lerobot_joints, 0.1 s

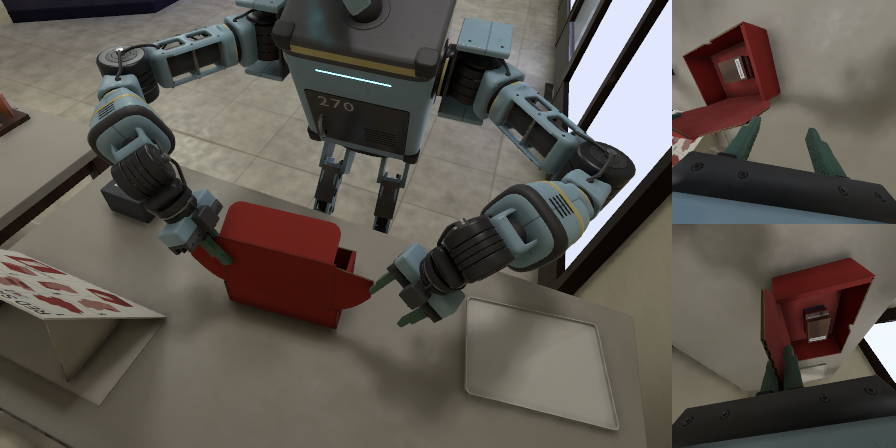R joints 117 36 -90 83 -66 68 -51, 580 -107 172, -2 52 -85, -100 -6 -1, 3. L joints 114 47 -82 87 -74 77 17, 575 209 180, 3 -43 -90, 38 84 -39, 63. Torso joints 400. Base. Camera 937 205 778, -63 -18 -76, -32 95 4
{"right_j1.pos": 117.2, "right_j2.pos": 35.5, "right_j3.pos": -90.2, "right_j4.pos": 82.6, "right_j5.pos": -66.2, "right_j6.pos": 68.1, "right_j7.pos": -51.2, "right_grip.pos": 2, "left_j1.pos": 114.0, "left_j2.pos": 46.6, "left_j3.pos": -82.3, "left_j4.pos": 87.1, "left_j5.pos": -74.1, "left_j6.pos": 77.2, "left_j7.pos": 17.2, "left_grip.pos": 57, "t1.pos": 399.7, "forward.pos": 0.0, "left.pos": 0.0, "turn_left.pos": 0.0}

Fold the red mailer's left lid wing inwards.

{"right_j1.pos": 117.3, "right_j2.pos": 35.3, "right_j3.pos": -90.3, "right_j4.pos": 82.7, "right_j5.pos": -66.3, "right_j6.pos": 68.0, "right_j7.pos": -51.0, "right_grip.pos": 0, "left_j1.pos": 113.6, "left_j2.pos": 47.7, "left_j3.pos": -82.2, "left_j4.pos": 90.5, "left_j5.pos": -74.4, "left_j6.pos": 76.0, "left_j7.pos": 18.8, "left_grip.pos": 58, "t1.pos": 399.7, "forward.pos": 0.0, "left.pos": 0.0, "turn_left.pos": 0.0}
